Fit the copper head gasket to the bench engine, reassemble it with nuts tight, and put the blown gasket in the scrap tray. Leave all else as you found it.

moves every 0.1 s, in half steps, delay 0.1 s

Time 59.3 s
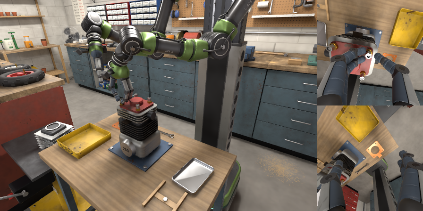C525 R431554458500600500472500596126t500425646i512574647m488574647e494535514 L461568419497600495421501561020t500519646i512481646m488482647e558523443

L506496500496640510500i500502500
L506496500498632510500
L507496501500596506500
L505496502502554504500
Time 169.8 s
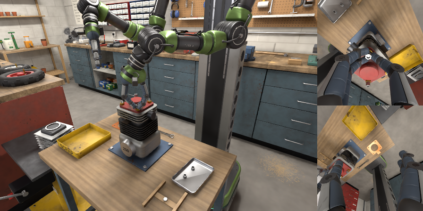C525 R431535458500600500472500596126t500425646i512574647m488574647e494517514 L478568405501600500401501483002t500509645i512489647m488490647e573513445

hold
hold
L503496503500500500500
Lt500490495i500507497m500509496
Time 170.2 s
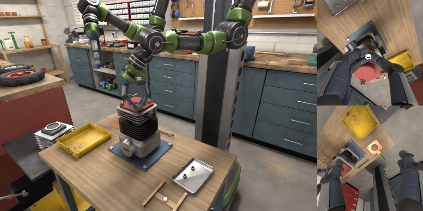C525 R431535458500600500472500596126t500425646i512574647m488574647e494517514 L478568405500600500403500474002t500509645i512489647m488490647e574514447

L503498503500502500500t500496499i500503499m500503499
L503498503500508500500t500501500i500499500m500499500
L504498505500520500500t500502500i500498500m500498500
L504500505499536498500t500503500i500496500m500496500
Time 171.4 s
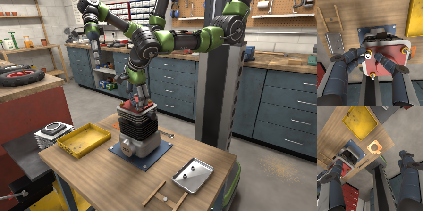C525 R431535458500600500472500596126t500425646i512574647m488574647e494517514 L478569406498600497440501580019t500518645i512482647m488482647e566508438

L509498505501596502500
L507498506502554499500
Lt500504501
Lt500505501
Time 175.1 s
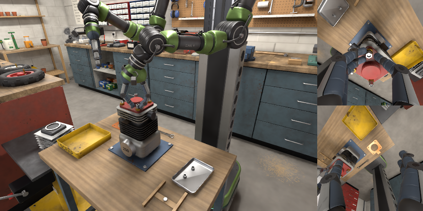C525 R431535458500600500472500596126t500425646i512574647m488574647e494517514 L478568406501600498400501506018t500518645i512483646m488483646e573513445

L503498503499640503500i500501500
L505496502499640503500
L506496504500640504500
L506496504500632504500
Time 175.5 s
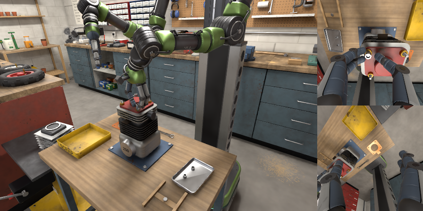C525 R431535458500600500472500596126t500425646i512574647m488574647e494517514 L478569406499600497433501574019t500519645i512482647m488482646e566508438

L507498506501596502500
L507498506502554499500
hold
L505500502500506500500t500504502
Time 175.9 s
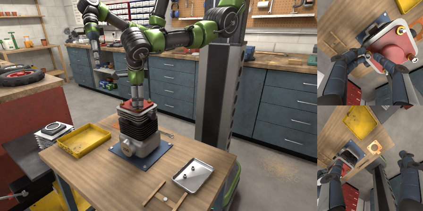C525 R431535458500600500472500596126t500425646i512574647m488574647e494517514 L479568406496600499486500599016t500516644i512483647m488482646e558501433

L505500502t500505502
hold
Lt500505502
L503502501498520501500t500497501i500505500m500504500
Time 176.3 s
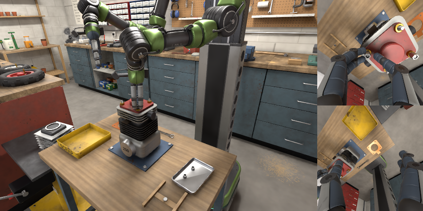C525 R431535458500600500472500596126t500425646i512574647m488574647e494517514 L479568406495600500489500599017t500516645i512483647m488482646e558500433

L504502500498560501500
L504502500498576501500t500495500i500505500m500504500
L504498500500560500500t500495500i500500499m500504500
Lt500494500i500499500m500504500
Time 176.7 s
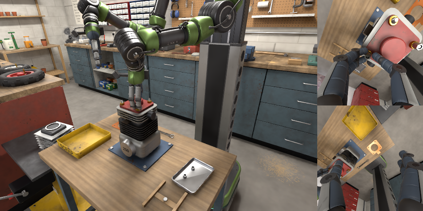C525 R431535458500600500472500596126t500425646i512574647m488574647e494517514 L479568406495600500518501598009t500512646i512487647m488486646e554497431

L504496500500506500500t500495500i500498500m500499500
L503498501500472500500t500499499i500501500m500501499
L501498502497426499500t500496497i500504498m500505498
L498498501499386498500t500495497i500505498m500506498
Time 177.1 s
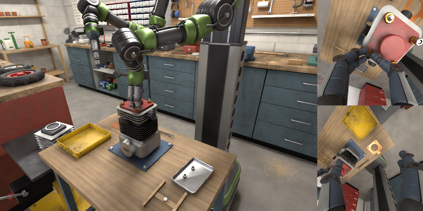C525 R431535458500600500472500596126t500425646i512574647m488574647e494517514 L479568406495600501518500598006t500509646i512486646m488486647e552495431

L498496501499364498500
L498496501502356499500t500494497i500503499m500506498
L500496500502352499500t500492497i500504499m500507498
L499496498504352500500t500491496i500505499m500507497
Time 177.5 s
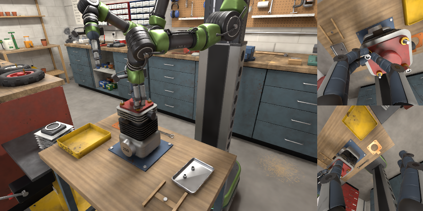C525 R431535458500600500472500596126t500425646i512574647m488574647e494517514 L478568406498600497447502585003t500508645i512488645m488488646e562504435

L501496497503352501500t500490495i500506498m500508497
L503496497503352503500t500489495i500506498m500509497
L506496498503352503500t500488494i500507497m500509496
L506496498502378504500m500508497
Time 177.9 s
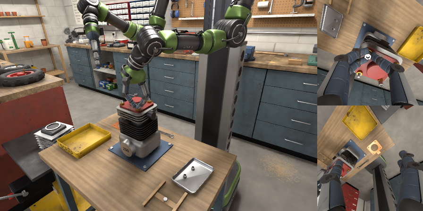C525 R431535458500600500472500596126t500425646i512574647m488574647e494517514 L478568405501600499402501518001t500508645i512490645m488490646e571512443

L504496500502422504500
hold
hold
hold
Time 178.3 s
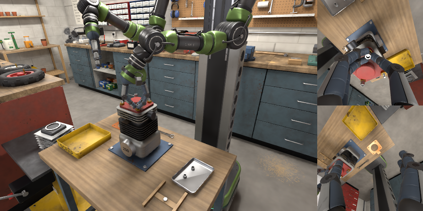C525 R431535458500600500472500596126t500425646i512574647m488574647e494517514 L478568405499600500403499474001t500508645i512490645m488490646e574514446

hold
L506498504499504498500t500490496i500505499m500506498
L506498504499508498500t500497498i500502499m500502499
L506498504499520498500t500501500i500499500m500499500
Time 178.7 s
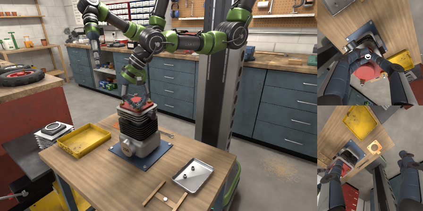C525 R431535458500600500472500596126t500425646i512574647m488574647e494517514 L478568405499600500403499474001t500508645i512489646m488490646e574514447

L506498504497536499500t500502500i500498500m500497500
L504500505497568497500t500503500i500497500m500496500
L505500507497602497500t500504500i500496500m500495500
L502500506497626499500t500507500i500493500
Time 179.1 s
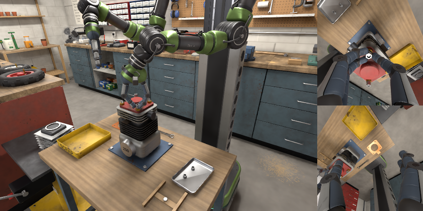C525 R431535458500600500472500596126t500425646i512574647m488574647e494517514 L478568405500600499400500498008t500512645i512487646m488487646e574514446

L502498506498636501500t500508500i500493501m500497501
L503498503499640503500t500504501i500497501
L505498502499640503500t500501500i500501500
L505496502500640504500i500502500m500499500
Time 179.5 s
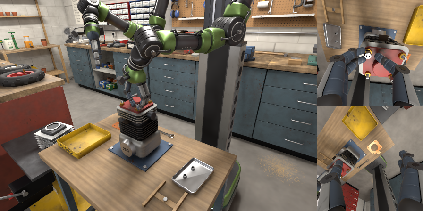C525 R431535458500600500472500596126t500425646i512574647m488574647e494517514 L478568406499600497425502567020t500519646i512481647m488483647e568510440

L506496504500632504500
L507496506501596502500
L507498506503554501500
Lt500504501
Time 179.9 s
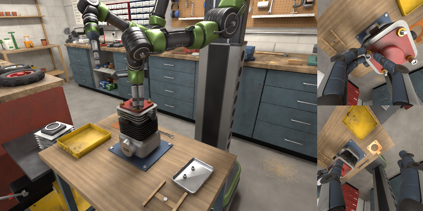C525 R431535458500600500472500596126t500425646i512574647m488574647e494517514 L479568406496600498483501599016t500516644i512482646m488483647e559502434

L503500503500506500500t500504502
Lt500505502
Lt500506502
Lt500506502
L504500500500522500500t500498501i500505500m500505500
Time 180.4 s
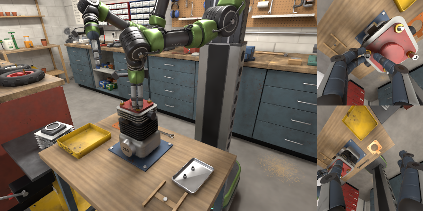C525 R431535458500600500472500596126t500425646i512574647m488574647e494517514 L479568406496600499489500599016t500516645i512483646m488483647e558500433

L506502500498562501500t500497501
L506500498498576501500t500496500i500505500m500505500
L504498500500560500500t500495500i500499500m500505500
L503496501500528500500t500495500m500502500
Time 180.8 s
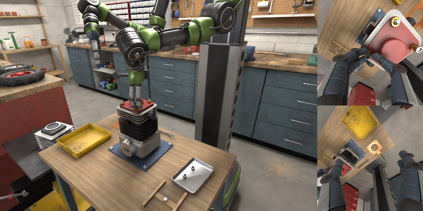C525 R431535458500600500472500596126t500425646i512574647m488574647e494517514 L479568406495600500513501599010t500513646i512486647m488487647e554497431

L503496501500506500500t500495500i500498500m500499500
L503498501500472500500t500495500
L501498502500426500500t500496498i500504499m500506498
L499498503499386498500t500493496i500508498m500510497
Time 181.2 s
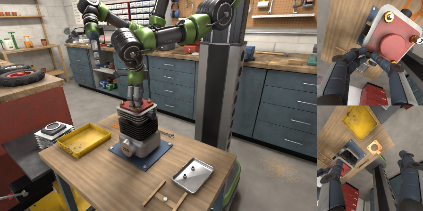C525 R431535458500600500472500596126t500425646i512574647m488574647e494517514 L479568406495600501523500597006t500509646i512484647m488486647e552495431

L498498501499362498500
L498496501502356499500t500492496i500505498m500510497
L497496499503354501500m500509496
L499496498504352500500
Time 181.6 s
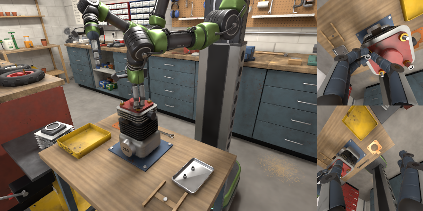C525 R431535458500600500472500596126t500425646i512574647m488574647e494517514 L478568406498600497456502590002t500508645i512489646m488489647e562504435

L501496497503352501500t500490495m500510495
L503496497503352501500t500489494i500504498m500511495
L504496498503354501500t500487494i500505498
L504496498502378504500t500488494i500506498
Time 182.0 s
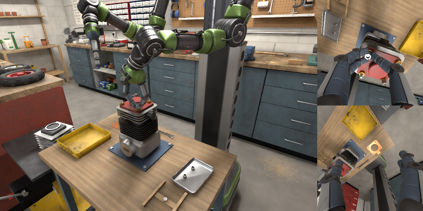C525 R431535458500600500472500596126t500425646i512574647m488574647e494517514 L478568405501600498404501528001t500508645i512489645m488490646e571512443

L504496500500422504500m500509497
Lm500508497
L505496502
L505496502
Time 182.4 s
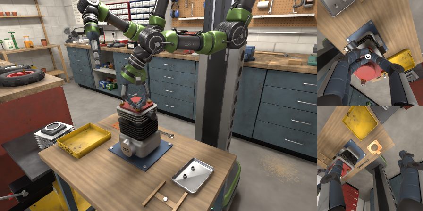C525 R431535458500600500472500596126t500425646i512574647m488574647e494517514 L478568405499600500403499475001t500508645i512489646m488491646e574514447

hold
hold
L505498502499502498500t500491496i500505498m500506498
L505498502499508498500t500497498i500502499m500502499
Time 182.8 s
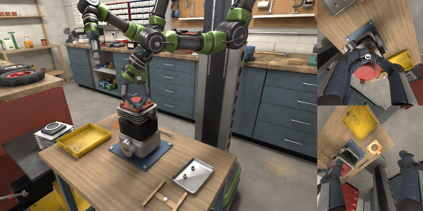C525 R431535458500600500472500596126t500425646i512574647m488574647e494517514 L478568405499600499403499474001t500508645i512489646m488491646e574514447

L505498502499518498500t500501500i500499500m500499500
L506498504499536498500t500502500i500498500m500498500
L504498505499570498500t500503500i500497500m500497500
L504500505497602497500t500504500i500496500m500495500
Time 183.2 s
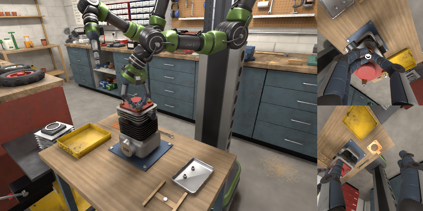C525 R431535458500600500472500596126t500425646i512574647m488574647e494517514 L478568405500600499402499482004t500510645i512488646m488490646e574514446

L502500506497626499500t500507500i500493500m500494500
L504500505498636501500t500507500
L504498505499640503500t500504500i500498500
L505496502499640503500i500501501
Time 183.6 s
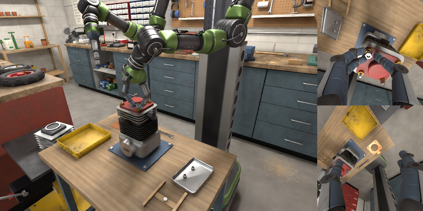C525 R431535458500600500472500596126t500425646i512574647m488574647e494517514 L478568406501600497409502542017t500517645i512481646m488484646e570511442

L505496502500640504500m500499501
L505496502502632504500
L506498504501596502500t500501501m500499500
L507498506503554501500
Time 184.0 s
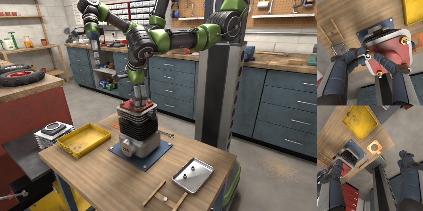C525 R431535458500600500472500596126t500425646i512574647m488574647e494517514 L478568406496600497465501594017t500517644i512482647m488483647e561504435

hold
L503498503500506500500t500504502
Lt500505502
hold
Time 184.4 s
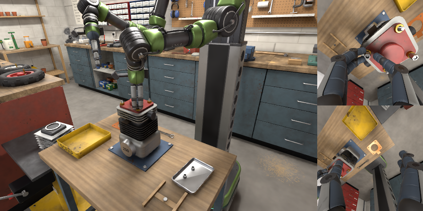C525 R431535458500600500472500596126t500425646i512574647m488574647e494517514 L479568406496600500488500599016t500516645i512482647m488482646e558500433

L503500503t500506501
hold
L503500503t500506501
L503500503500522500500t500497501i500506500m500504500
L504500500498560501500
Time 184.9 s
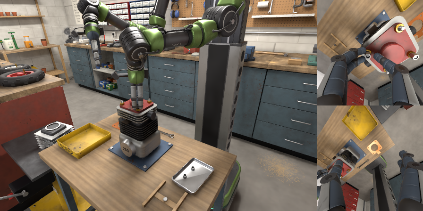C525 R431535458500600500472500596126t500425646i512574647m488574647e494517514 L479568406496600499489500599017t500517645i512483647m488482646e558500433

L504498500499576503500t500496500i500506499m500504500
L504496498501560502500t500495500i500500499m500504500
Lt500494500m500504501
L504498500500506500500t500495500i500498500m500499500
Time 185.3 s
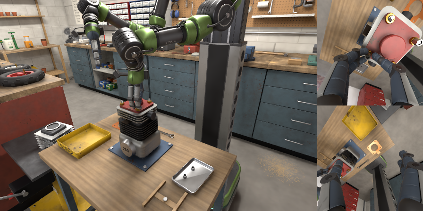C525 R431535458500600500472500596126t500425646i512574647m488574647e494517514 L479568406495600501524500597007t500511646i512487646m488487647e552495431

L503498501499472498500t500495500
L501498502499426498500t500495497i500504499m500505498
L499498503499386498500t500492496i500507498m500510497
L498498501499362498500t500490494i500509497m500512496
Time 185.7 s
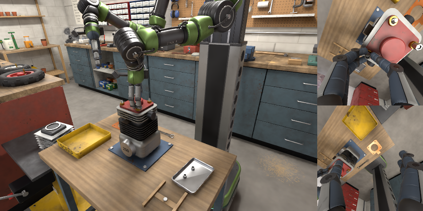C525 R431535458500600500472500596126t500425646i512574647m488574647e494517514 L479568406496600499504501600004t500508646i512487646m488487647e553496431

L498496501502354499500t500492496i500505498m500509497
L499496498502352499500i500503499
L499496498504354500500t500491496i500503499m500509497
L501496497503354501500t500489494i500504498m500509496
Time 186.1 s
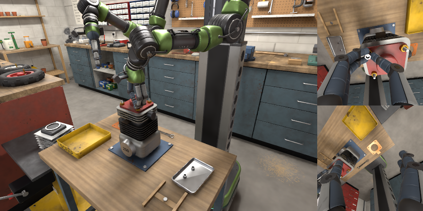C525 R431535458500600500472500596126t500425646i512574647m488574647e494517514 L478568406499600497430502572001t500508645i512490645m488489646e565507437

L504496498503354501500t500488494i500506498m500510496
L506496498503352501500
L506496498502376504500
L504496500500420504500i500505498m500508497
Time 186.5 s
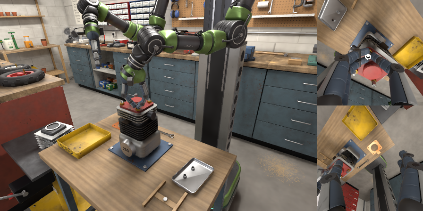C525 R431535458500600500472500596126t500425646i512574647m488574647e494517514 L478568405502600500400502498000t500508645i512490645m488491646e572512444

hold
hold
hold
hold
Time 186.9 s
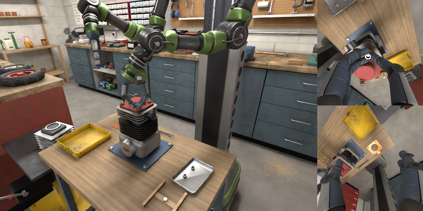C525 R431535458500600500472500596126t500425646i512574647m488574647e494517514 L478568405499600500404499473001t500508645i512490645m488491646e574514447

L506498504499504498500t500491495i500504498m500506497
L506498504499508498500t500497498i500501499m500502499
L506498504499520498500t500501500i500499500m500499500
L504498505499536498500t500502500i500498500m500498500
L504498505499570498500t500503500i500497500m500496500
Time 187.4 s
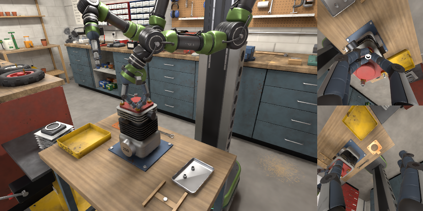C525 R431535458500600500472500596126t500425646i512574647m488574647e494517514 L478568405500600499403499477002t500509645i512489645m488490646e574514447

L504500505497602499500t500504500i500496500m500495500
L502500506497626499500t500507500i500493500m500495500
L502500506498636501500t500507500i500492501m500496500
L504498505499640503500t500504500i500496501
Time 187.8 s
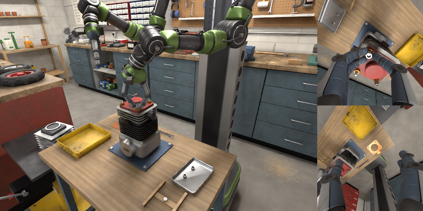C525 R431535458500600500472500596126t500425646i512574647m488574647e494517514 L478568406501600498403501524012t500515645i512485645m488485646e572512443

L505496502499640503500i500501501m500498501
L505496502500640504500
L505496502500634504500i500502500
L506496504501596502500t500501501
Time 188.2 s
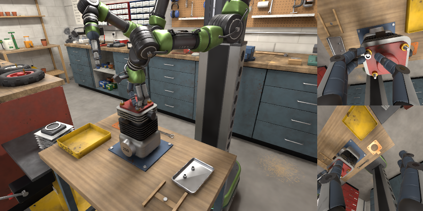C525 R431535458500600500472500596126t500425646i512574647m488574647e494517514 L478568406498600497448501585019t500518645i512482647m488482647e564506436

L507498506503554501500
L506498504
L505498502500506500500
Lt500504502
